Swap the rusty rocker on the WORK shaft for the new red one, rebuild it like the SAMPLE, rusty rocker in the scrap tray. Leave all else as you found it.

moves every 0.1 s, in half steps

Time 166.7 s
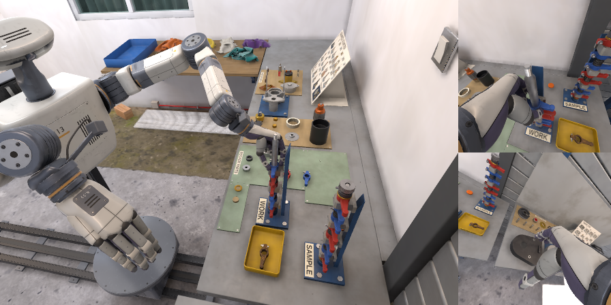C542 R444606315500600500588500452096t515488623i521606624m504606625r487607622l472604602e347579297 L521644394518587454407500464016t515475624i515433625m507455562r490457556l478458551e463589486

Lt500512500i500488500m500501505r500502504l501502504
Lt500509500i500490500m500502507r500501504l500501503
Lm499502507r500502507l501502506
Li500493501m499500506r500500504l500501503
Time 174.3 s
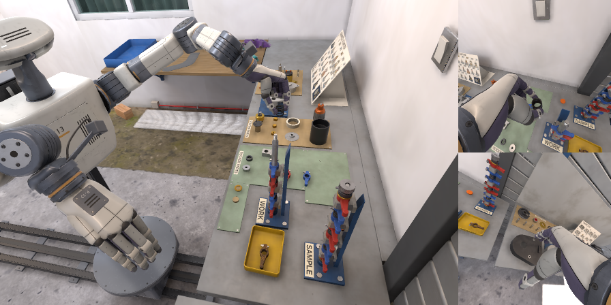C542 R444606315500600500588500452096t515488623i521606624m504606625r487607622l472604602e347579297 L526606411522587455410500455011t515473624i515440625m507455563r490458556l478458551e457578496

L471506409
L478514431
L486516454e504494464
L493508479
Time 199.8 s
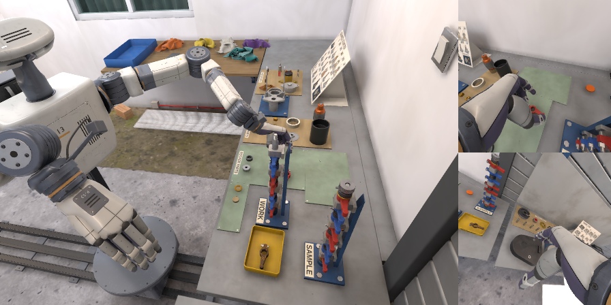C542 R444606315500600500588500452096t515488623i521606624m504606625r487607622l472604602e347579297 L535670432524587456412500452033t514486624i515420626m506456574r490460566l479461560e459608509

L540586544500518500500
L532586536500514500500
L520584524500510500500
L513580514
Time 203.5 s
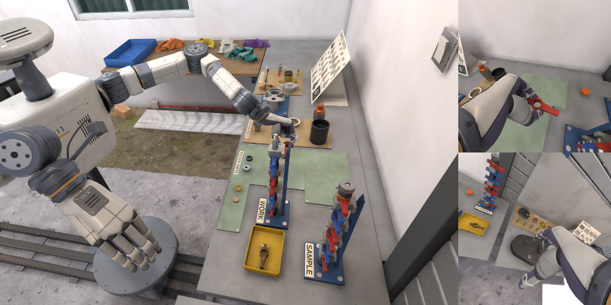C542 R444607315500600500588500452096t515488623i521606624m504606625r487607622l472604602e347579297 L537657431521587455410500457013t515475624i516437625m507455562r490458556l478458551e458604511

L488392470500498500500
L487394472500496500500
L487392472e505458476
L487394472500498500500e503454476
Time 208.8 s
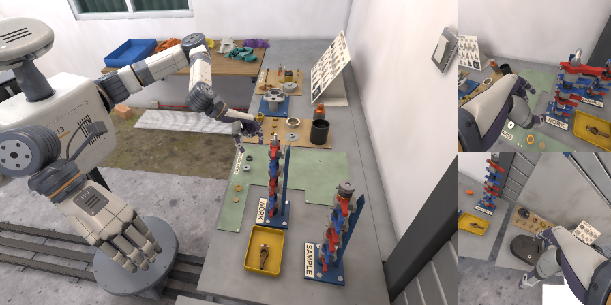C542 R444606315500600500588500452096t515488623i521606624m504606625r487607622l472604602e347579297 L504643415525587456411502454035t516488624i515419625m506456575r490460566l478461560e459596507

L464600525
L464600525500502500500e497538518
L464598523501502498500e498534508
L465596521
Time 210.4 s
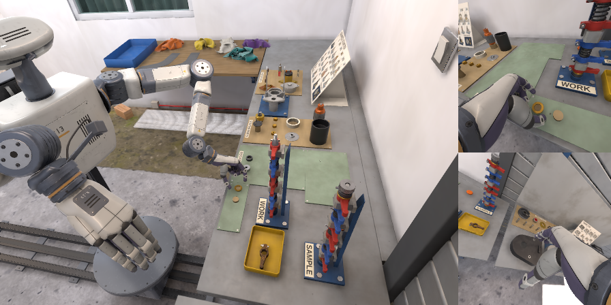C542 R444606315500600500588500452096t515488623i521606624m504606625r487607622l472604602e347579297 L490697425526587457411505455035t516488624i515419625m506456575r490460566l478461560e459621507

L500524500
L500530500t499495500e496528501
L502530501t499496500i499504500
L502522501t500496500i500504500
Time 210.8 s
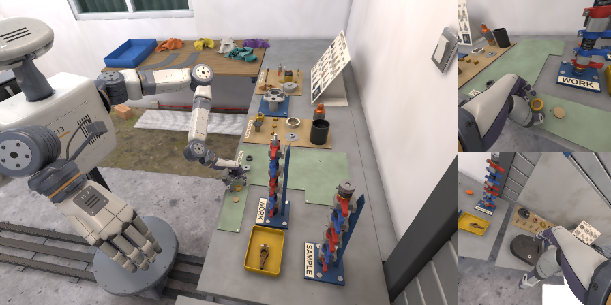C542 R444606315500600500588500452096t515488623i521606624m504606625r487607622l472604602e347579297 L490702425526587457411505455026t515482624i515425625m506456575r490460566l478461560e458625507

L500514500t500496500i500504500
L500508500t500496500i500504500
Lt500496500i500504500
Lt500496500i500504500
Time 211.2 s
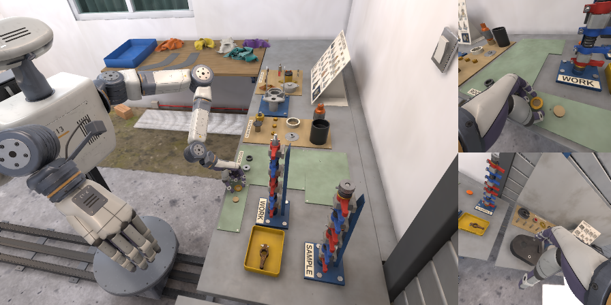C542 R443606315500600500588500452096t515488623i521606624m504606625r487607622l472604602e347579297 L490703424526587457411505455020t516479624i515430625m506456574r490460566l478461560e458626507

L502504501500500500500t499496500i500504500
Lt499495500i500504500
Lt499495500i500504500
Lt499495500i500504500
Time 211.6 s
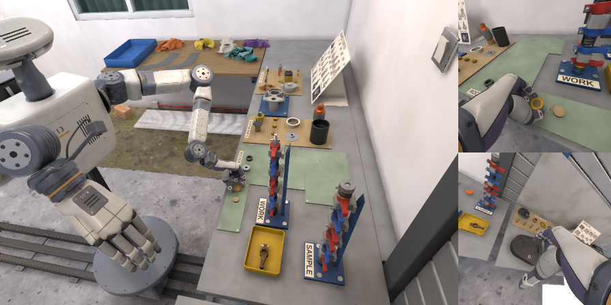C542 R443606315500600500588500452096t515488623i521606624m504606625r487607622l472604602e347579297 L490703424526586457411505455016t516476625i515433625m506456574r490460566l478461560e458626507

Lt499497499i500502499
Lt499492498i501506498m500500498r500500499l501499498
L500500500t499487497i501511497m500500497r500500497
L500484500t499486496i501511497m500500497l501499497
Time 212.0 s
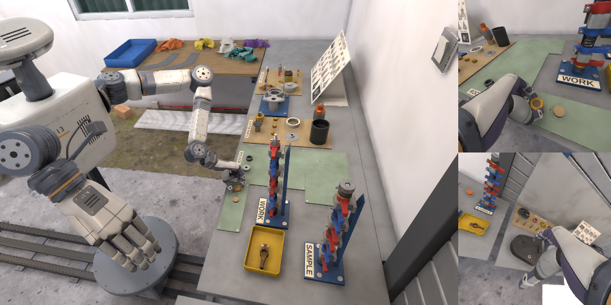C542 R444606315500600500588500452096t515488623i521606624m504606625r487607622l472604602e347579297 L490703424526587457411505455014t516474624i515434625m506456572r490460564l479460558e458626507

L500462500t499489498i501510498m500500497r500500497
L502432501t501494499i501506499m500500497r500500497l500500498
L503410497t501496499i501505499m500500497r500500497l500500498e498456522
L506398493t501495499m500500497l500500498e499450518
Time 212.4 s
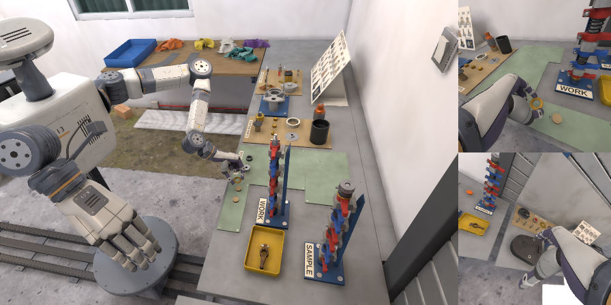C542 R444606315500600500588500452096t515488623i521606624m504606625r487607622l472604602e347579297 L490688424526586457411505455015t516475624i515434625m506456569r490460560l479460555e458621510

L509392490m500500497r500499498l500499498e498452514
L514394487e498460508
L516394486e501456502
L517396484
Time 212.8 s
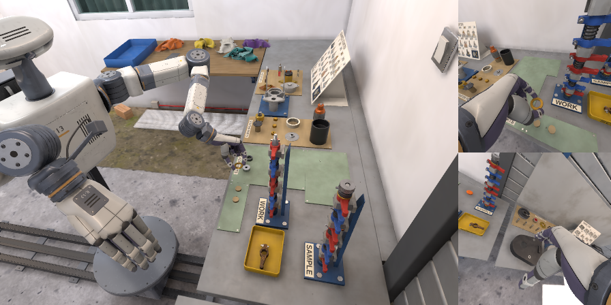C542 R444606315500600500588500452096t515488623i521606624m504606625r487607622l472604602e347579297 L493666422526587457411505455015t516475624i515434625m506456566r490459559l479459553e458612512

L517394482
L517394482
L517394484e502458492
L517396484e502452486
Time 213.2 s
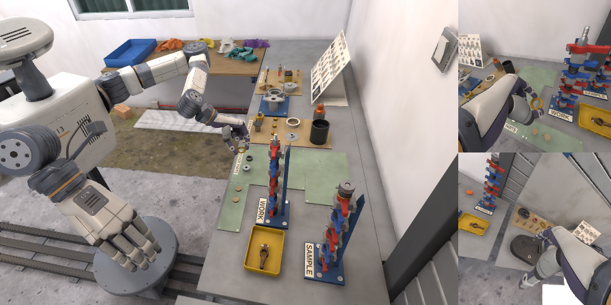C542 R444606315500600500588500452096t515488623i521606624m504606625r487607622l472604602e347579297 L497644418526587457411505455015t516475624i515434625m506456566r490459559l479459553e458604511

L517394484
L517394482
L519396483
L522398479e504456472
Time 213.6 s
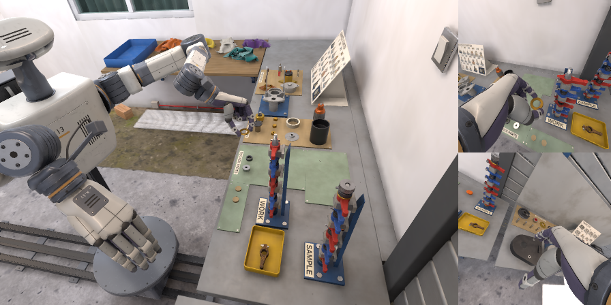C542 R444606315500600500588500452096t515488623i521606624m504606625r487607622l472604602e347579297 L500623415526587457411504455015t516475624i515434625m506456566r490459559l479459553e459595507

L528404473e506458464
L546426455e511464447
L562458441e517478432
L571484431e519488424
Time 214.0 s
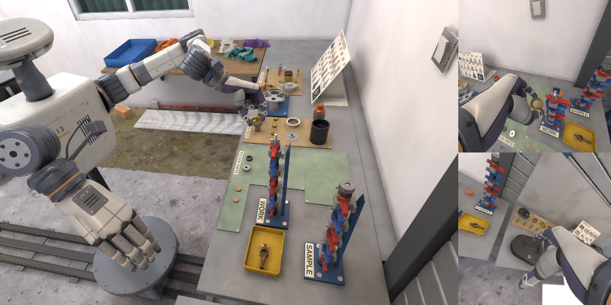C542 R444606315500600500588500452096t515488623i521606624m504606625r487607622l472604602e347579297 L511609405526587457411504455015t516475624i515434625m506456566r490459559l479459553e461588496

L570502434t501493499i500506499r499499499e516496428
L553514451t502491498i501507498m500500499l500500499
L534516468t502490498i501509498m500499498r500499498l500499498
L516512486t501489497i501510497m500499498r500499498
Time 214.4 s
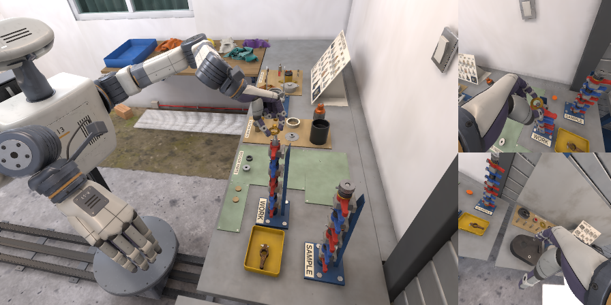C542 R444606315500600500588500452096t515488623i521606624m504606625r487607622l472604602e347579297 L520611395525587457411504455014t517474624i515434625m506455565r490458557l478459552e463588484

Lt500494499i501506499
Lt500495499i501505499r500499500
Lm500501501r500500501l501501501
hold
L502508501t499495499r500500501
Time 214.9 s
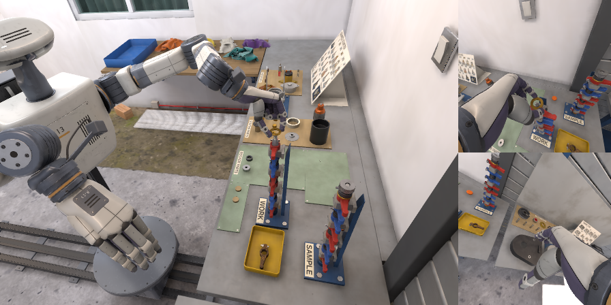C542 R444606315500600500588500452096t515488623i521606624m504606625r487607622l472604602e347579297 L521612395526587457411505455014t517474624i515433625m506456565r490458557l479459552e463588483

L504516501
L504522501
L502522501
L500524500
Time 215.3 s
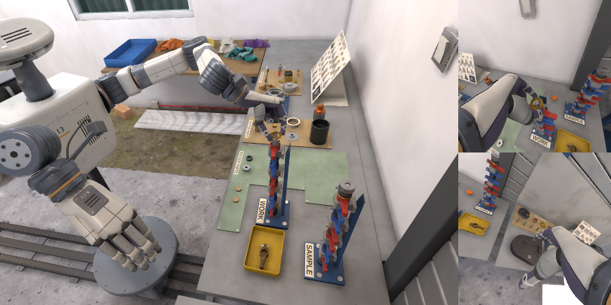C542 R444606315500600500588500452096t515488623i521606624m504606625r487607622l472604602e347579297 L521615395526587457411505455014t516474624i515433625m506456565r490458558l479459553e464590484

L500522500
L500522500
L500522500
L500520500
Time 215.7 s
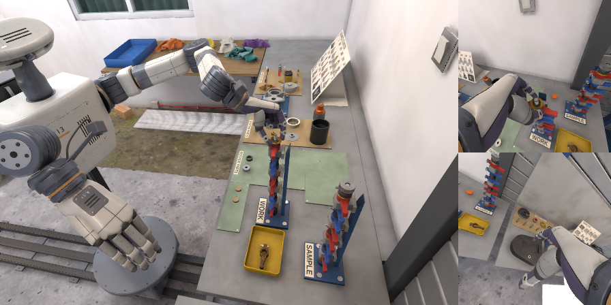C542 R444606315500600500588500452096t515488623i521606624m504606625r487607622l472604602e347579297 L521620395526586457411505455015t516475624i515434625m506456565r490458558l479459553e464592484

L500516500
L500510500
hold
hold
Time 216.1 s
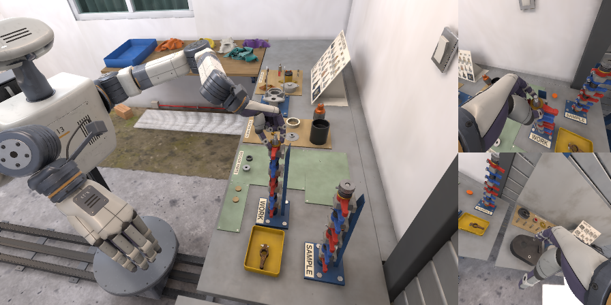C542 R444606315500600500588500452096t515488623i521606624m504606625r487607622l472604602e347579297 L521622395526586457411505455015t516475624i515434625m506456565r490458558l479459553e465593484

Lt500496499i500504499m500500501
Lt500499500i500501500
L502500501t500501500i500499500m500500499
Lt500503500i500497500m500500499
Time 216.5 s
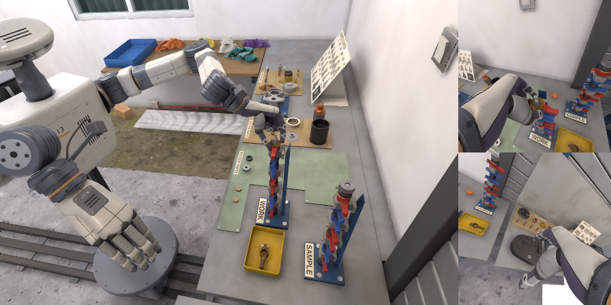C542 R444606315500600500588500452096t515488623i521606624m504606625r487607622l472604602e347579297 L521622395526587457411505455017t516476625i515433625m506456565r490458558l479459553e465593484

Lt500505500i500495500
L500500500t499512500i500488500m500500504r500502503l500501502
Lt499509500m500500506r500501505
Li500493500m500501507l500501505
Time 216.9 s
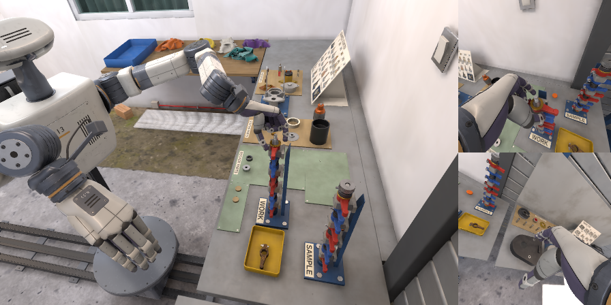C542 R444606315500600500588500452096t515488623i521606624m504606625r487607622l472604602e347579297 L521622395526587457411505455032t515486625i515421625m506456569r490459562l479460555e465593484

Lm500500505r500500503
Lm500500503r500500502l500501504
Lm500500502r500500502l500500502
Lr500500502
L499496502m500500501e498488501
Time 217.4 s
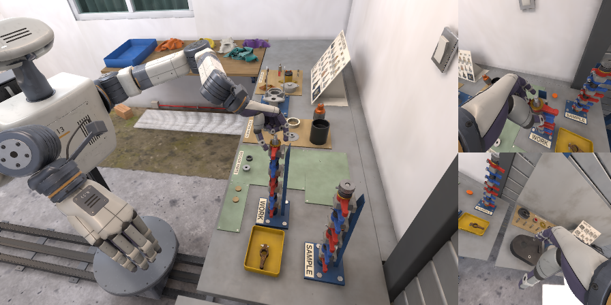C542 R444606315500600500588500452096t515488623i521606624m504606625r487607622l472604602e347579297 L521622395526587457411505455033t515487625i515420625m506457574r490459565l478461559e465593484

L495482509r500501501e495484509
L488464521
L473454544
L463460564
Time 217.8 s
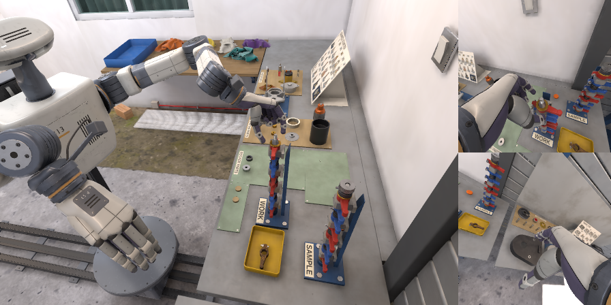C542 R444606315500600500588500452096t515488623i521606624m504606625r487607622l472604602e347579297 L519616400526586457411505455033t515487625i515420625m506457574r490460566l478461559e463590489

L465498580
L472544584499500502500
L481574582e474534586
L487584577
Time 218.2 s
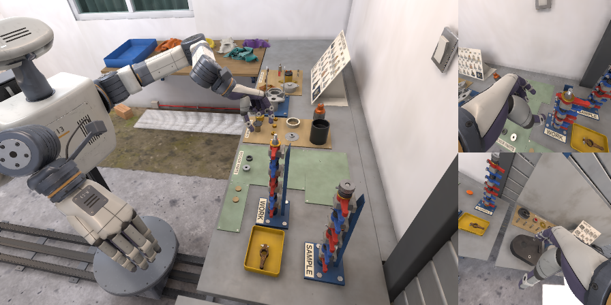C542 R444606315500600500588500452096t515488623i521606624m504606625r487607622l472604602e347579297 L512622416526586457411504455033t515487625i515420625m506457574r490460566l478461559e459595506

L487586575499500502500
L487586575499500504500
L488586573
L487588575
